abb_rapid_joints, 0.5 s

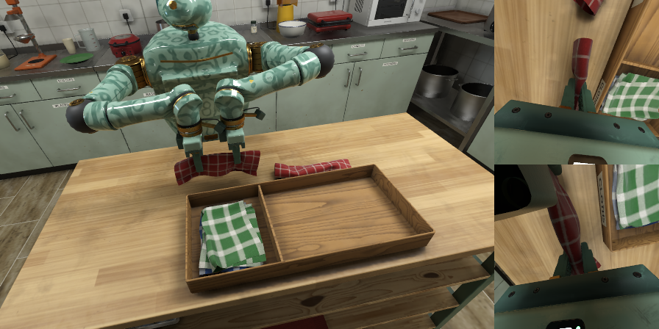R joints 101 21 -83 103 129 -118 33, 480 -47 104, 2 1 -100, 100 -2 2, 19. L joints 116 25 -100 106 129 -99 18, 475 71 104, 1 0 -100, 100 -2 1, 9. Torso joints 228. Base. Camera 1121 11 606, -77 11 -63, 19 98 -6
T_ROB_R: MoveAbsJ [101.3,21.1,-82.9,102.5,128.5,-118.4,32.6], vmax, fine, tool0;
T_ROB_R: g_MoveTo 18.8;
T_ROB_L: MoveAbsJ [115.9,24.9,-100.3,105.8,129.4,-98.8,18.3], vmax, fine, tool0;
T_ROB_L: g_MoveTo 8.7;
Set_torso [227.5];
Set_base [0.0,0.0,0.0];

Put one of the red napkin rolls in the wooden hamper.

T_ROB_R: MoveAbsJ [104.0,20.0,-81.8,97.9,128.7,-119.8,29.8], vmax, fine, tool0;
T_ROB_R: g_MoveTo 15.8;
T_ROB_L: MoveAbsJ [117.9,24.1,-99.0,101.2,129.9,-100.5,15.9], vmax, fine, tool0;
T_ROB_L: g_MoveTo 7.2;
